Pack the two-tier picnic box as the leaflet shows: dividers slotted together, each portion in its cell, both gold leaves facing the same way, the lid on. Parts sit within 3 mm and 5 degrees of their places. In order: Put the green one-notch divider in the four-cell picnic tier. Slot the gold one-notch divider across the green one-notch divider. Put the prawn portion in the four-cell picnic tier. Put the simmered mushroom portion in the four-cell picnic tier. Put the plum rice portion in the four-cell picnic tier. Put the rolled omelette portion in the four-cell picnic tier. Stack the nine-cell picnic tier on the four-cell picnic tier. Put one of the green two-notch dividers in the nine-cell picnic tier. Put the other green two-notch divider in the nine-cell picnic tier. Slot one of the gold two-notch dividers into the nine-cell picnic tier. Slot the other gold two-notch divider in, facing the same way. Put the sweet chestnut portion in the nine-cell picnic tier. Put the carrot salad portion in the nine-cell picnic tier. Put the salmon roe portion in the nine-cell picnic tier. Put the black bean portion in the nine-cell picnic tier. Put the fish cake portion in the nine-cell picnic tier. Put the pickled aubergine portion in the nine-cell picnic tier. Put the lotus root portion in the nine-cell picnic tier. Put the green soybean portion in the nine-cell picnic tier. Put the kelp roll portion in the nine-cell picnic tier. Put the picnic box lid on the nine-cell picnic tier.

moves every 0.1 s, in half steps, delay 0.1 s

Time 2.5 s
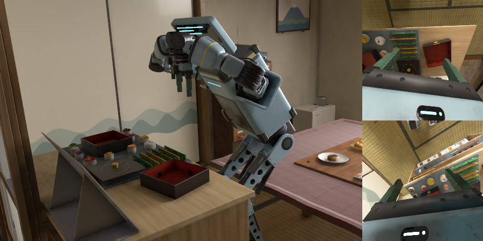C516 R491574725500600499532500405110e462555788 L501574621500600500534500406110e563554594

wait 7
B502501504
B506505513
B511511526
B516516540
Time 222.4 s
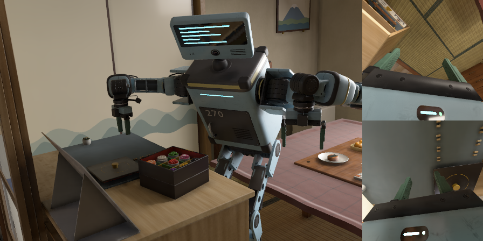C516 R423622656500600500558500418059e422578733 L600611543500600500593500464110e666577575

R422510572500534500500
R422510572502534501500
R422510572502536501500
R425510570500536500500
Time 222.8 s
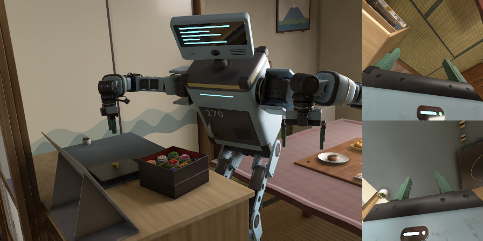C516 R406624672501600500534500406059e428577746 L600611543500600500593500464110e666577575

R425510570499534502500
R425510570501534502500
R425510570501534502500
R422510572500536500500e508502515
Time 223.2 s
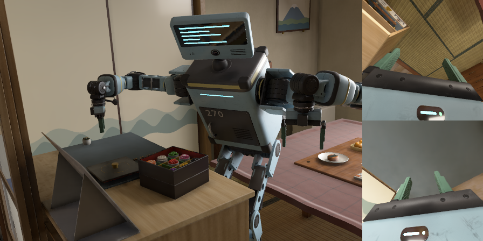C516 R389626688500600500509500400059e433576752 L600611543500600500593500464110e666577575

R422510572500536500500e504504507
R423510570499534502500e499504502
R426510567501532502500e495504495
R435508561502530501500
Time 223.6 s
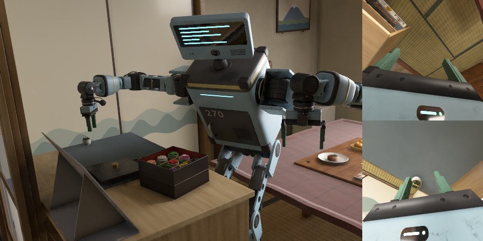C516 R372629703500600500483500402059e433577752 L600611543500600500593500464110e666577575

R447506548500524500500
R462504533499516502500
R476504518501510502500
R489502509
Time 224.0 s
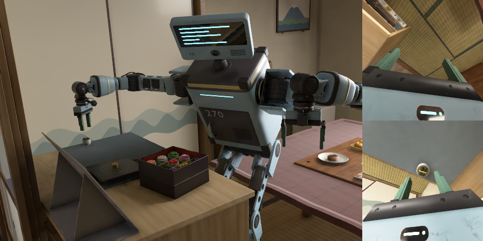C516 R364630711500600500469500405059e431577750 L600611543500600500593500464110e666577574

hold
hold
hold
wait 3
R501510498
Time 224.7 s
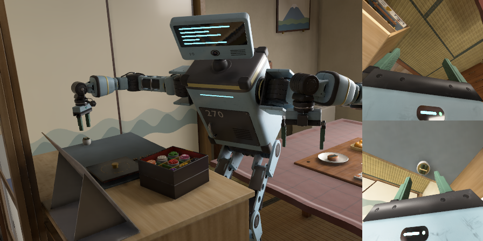C516 R363630712500600500469500405059e431577749 L600611543500600500593500464110e666577574

R501522498
R499538498
R499552496
R501554498
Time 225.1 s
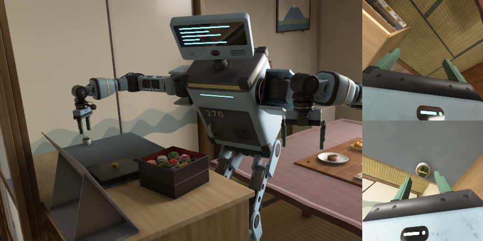C516 R363638711500600500469500405059e431578749 L600611543500600500593500464110e666577574

R500546500
R500532500
R500520500
hold
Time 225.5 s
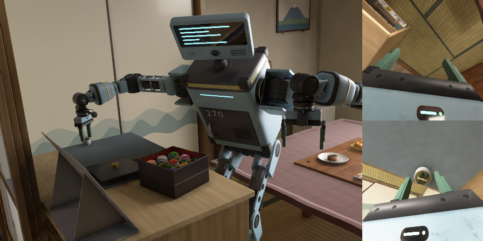C516 R363645711500600500469500405059e430579748 L600611543500600500593500464110e666577574

hold
R500500500500500500481
hold
hold
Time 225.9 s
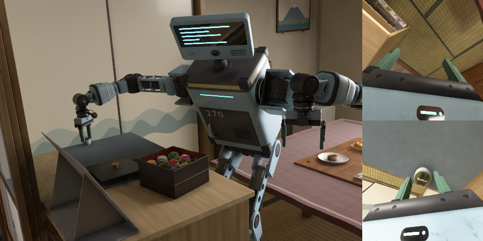C516 R363646711500600500469500405043e430579748 L600611543500600500593500464110e666577574

hold
hold
R501500498500500500496
hold
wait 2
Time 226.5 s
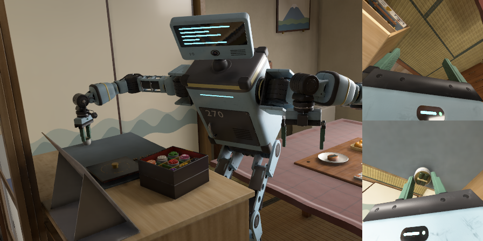C516 R363646711500600500469500405043e430579748 L600611543500600500593500464110e666577574

R500486500
R500468500
R504444493
R514428481500498500500
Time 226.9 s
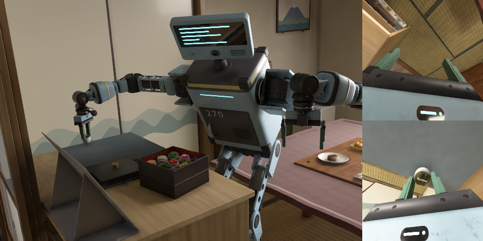C516 R364639710500600500469500405043e431578749 L600611543500600500593500464110e666577574

R536438454500490500500
R555460430500484500500
R564478418501480498500
R567488415501480498500
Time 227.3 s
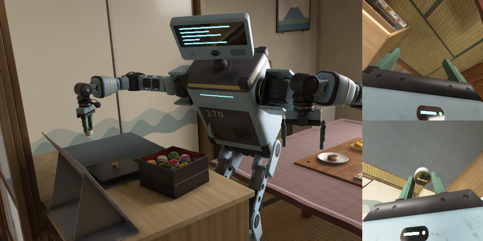C516 R374629697499600500479500402043e431577750 L600611543500600500593500464110e666577574

R568492413499480498500
R568490413498480499500
R568490413500480500500
R568488413501480498500
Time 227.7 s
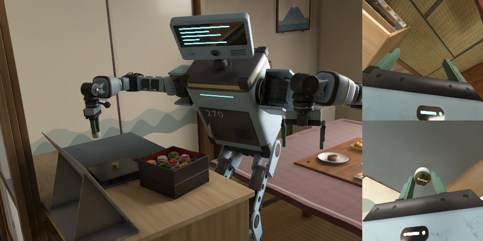C516 R389627678499600500494500400043e428578745 L600611543500600500593500464110e666577574

R568490413501480498500e473502455
R566490412498482499500e473498449
R566488412498482499500e472498443
R568488411500480500500e473500434
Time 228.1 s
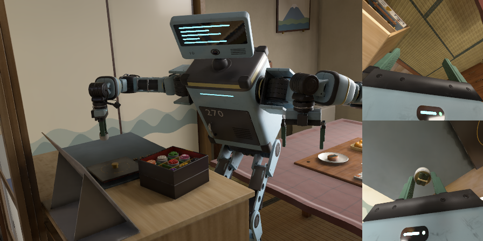C516 R403624659500600500508500400043e422578734 L600612543500600500593500463110e666577575

R568488413500480500500
R568490413501480498500
R568490413501480498500
R568488413498480499500
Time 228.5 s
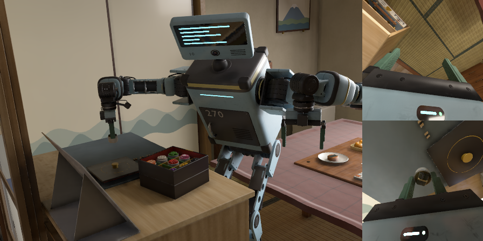C516 R416622642500600501522501402043e418578721 L600611543500600500593500464110e666577574

R566488412498480499500e490494408
R566490412500480500500e496492401
R568488413500480500500e502492401
R568490413498480499500e508492403
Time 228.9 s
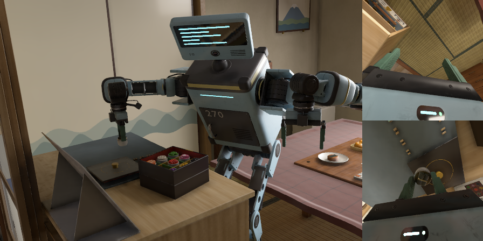C516 R433619621500600501538501408043e416577695 L600611542500600500593500464110e666577574

R568490413498480499500
R565488414500482500500
R566486412498482499500
R568492413498480499500
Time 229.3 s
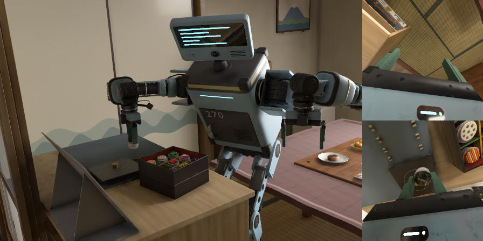C516 R446617604500600501549500413043e419576678 L600611543500600500593500464110e666578574

R568496413500480500500
R568498413500480500500
R568500411498480499500
R565500414498480499500e562490420
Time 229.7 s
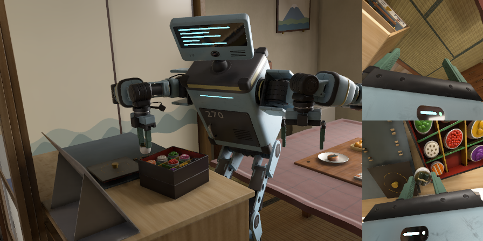C516 R462616582500600501563500423043e432575652 L600611543500600500593500464110e666578574

R562500420498482499500e567488423
R555498428498484501500
R539502449498488501500
R523502471500494500500
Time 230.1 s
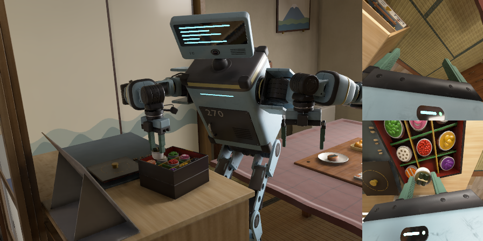C516 R474616567500600500572500431043e445573638 L600612542500600500593500464110e666577575

R508500488
hold
hold
hold
R500500500
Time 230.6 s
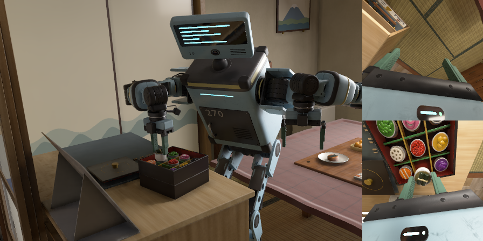C516 R475616566500600500573500431043e447573637 L600611543500600500593500464110e666577575

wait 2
R500510500
R502526501
R499544502
R500552500
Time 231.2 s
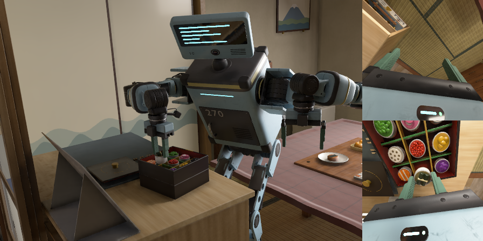C516 R476622566500600500573500431043e446576637 L600611543500600500593500464110e666577575

R500548500
R502540501
R502528501
R500516500
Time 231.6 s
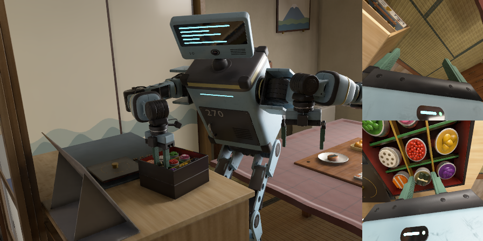C516 R476630566500600501573500431043e446580637 L600611543500600500593500464110e666577575

R500506500
hold
R500500500
hold
R500500500500500500514
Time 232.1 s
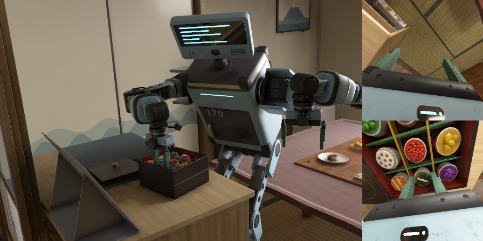C516 R476632566500600500573500431043e446581637 L600611543500600500593500464110e666577575

R500500500500500500506
hold
hold
hold
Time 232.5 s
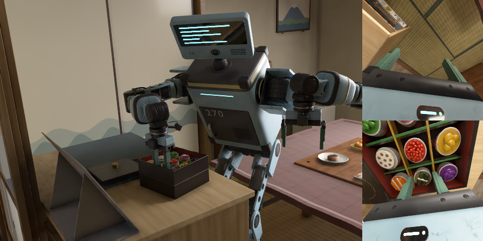C516 R476632566500600500573500431049e446581637 L600611543500600500593500464110e666577575

hold
R500488500
R500474500
R500450500
R497432503
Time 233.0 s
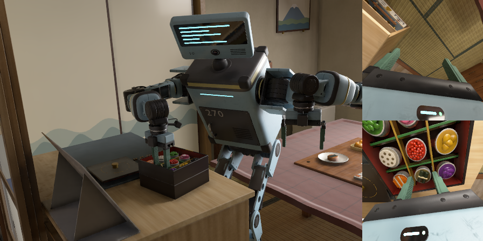C516 R475626566500600500573500431049e446578637 L600611543500600500593500464110e666577575

R486434515500508500500
R470448525500518500500
R456474538500526500500
R450496546500532500500
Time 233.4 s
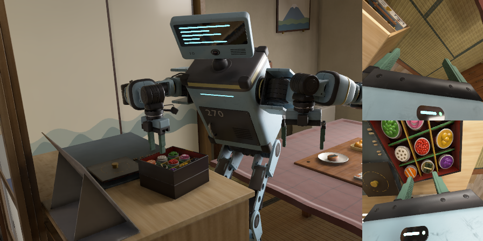C516 R470615571500600500564500423049e441573642 L600611543500600500593500464110e666577575

R446508552500536500500
R444512551500536500500
R444512551502534501500
R444512553502536501500
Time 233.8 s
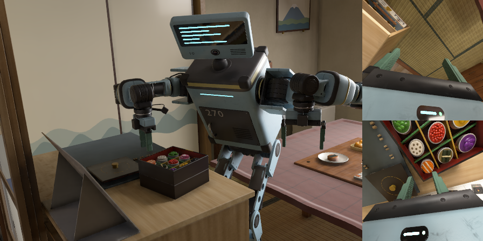C516 R458617582500600500541500409049e431575654 L600611543500600500593500464110e666577575

R446512552500536500500
R444512553500536500500
R444512553502534501500
R444512553502534501500e473500559
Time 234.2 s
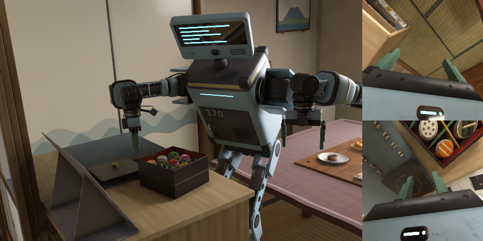C516 R446620594500600500516500401049e423577667 L600611543500600500593500464110e666577575

R444512551500536500500
R445510549500536500500
R452510547500530500500
R458508538500526500500
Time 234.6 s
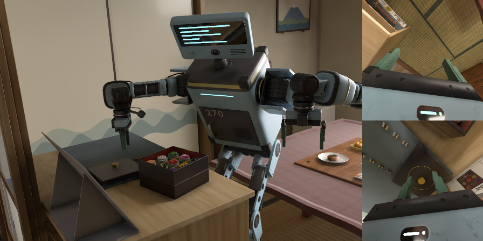C516 R434622604500600500490500400049e419578680 L600611543500600500593500464110e666577575

R470506527500520500500
R483504516502512501500
R493502509
hold
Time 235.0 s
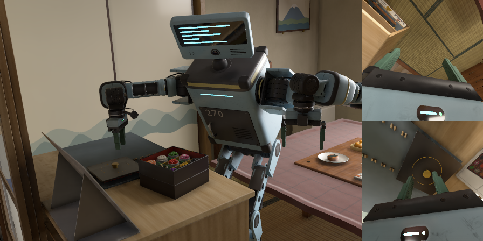C516 R430623608500600500480500402049e418578684 L600611543500600500593500464110e666577575

hold
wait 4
R494508498
R490518497
R482536497
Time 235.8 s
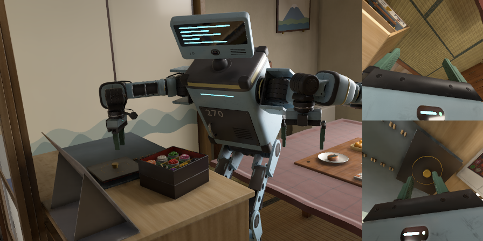C516 R429625608500600500480500402049e418579685 L600611543500600500593500464110e666577575

R474550495500498500500
R471560494
R472560494500498500500
R482554497
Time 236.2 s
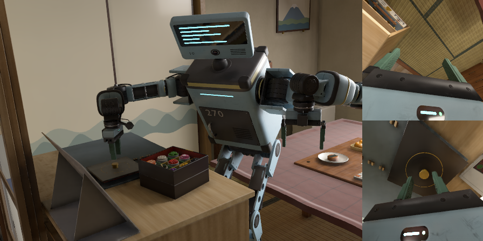C516 R423635607500600500481500402049e418583685 L600611543500600500593500464110e666577575

R494544498
R500530500
R500518500
R500508500
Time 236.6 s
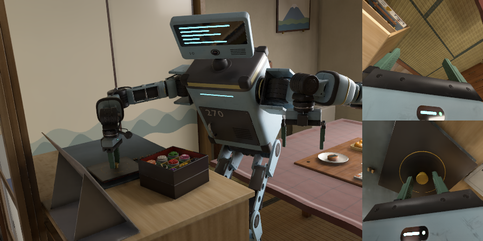C516 R422644607500600500482500402049e418587684 L600611543500600500593500464110e666577575

hold
R500500500498500499475
hold
R500500500500500500500
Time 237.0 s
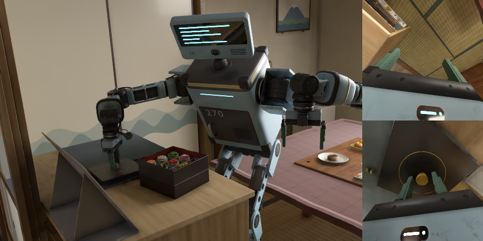C516 R422644607500600500481500402032e418587685 L600611543500600500593500464110e666577575

R500500500
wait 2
R500488500500500500494
R500472500
R503446497e498472493
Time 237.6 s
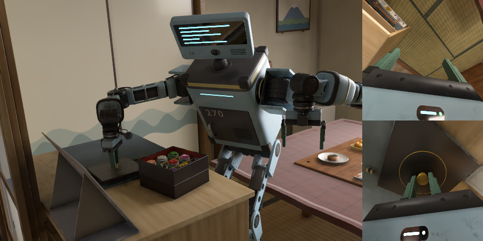C516 R422644607500600500482500402029e418587685 L600611543500600500593500464110e666577575

R510426494500498500500e498462491
R523410486500496500500
R537410477500492500500
R557430466500490500500
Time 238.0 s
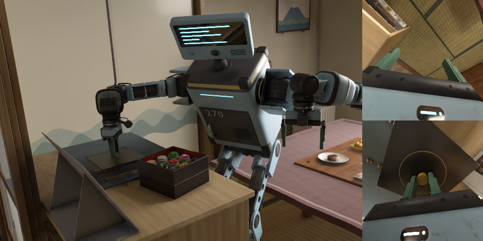C516 R425627605500600500484500401029e418578681 L600611543500600500593500464110e666577575

R574454458500490500500
R584478453500490500500
R589492450500490500500
R589498448500492500500
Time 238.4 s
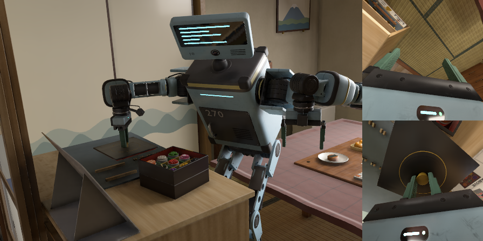C516 R442618596500600500491500400029e423576668 L600611543500600500593500464110e666577574

R589500448500492500500
R591500448500490500500e539492434
R589500450500490500500e543492435
R581496454498492499500e544496439
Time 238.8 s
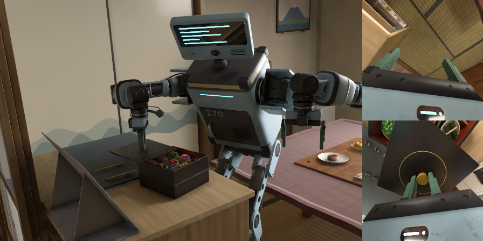C516 R461618585500600500498500400029e431575653 L600611543500600500593500464110e666577574

R571498460500494500500e544496446
R549498472500494500500e533492462
R530500483
R514500494
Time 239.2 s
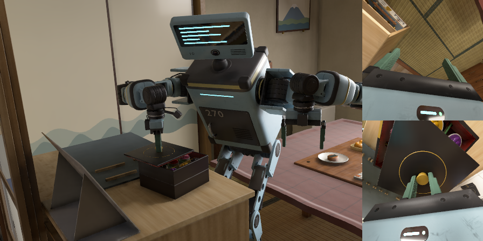C516 R475618577500600501503501400029e439574644 L600611542500600500593500464110e666577574

R505498497
hold
hold
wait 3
R508498500498500499500
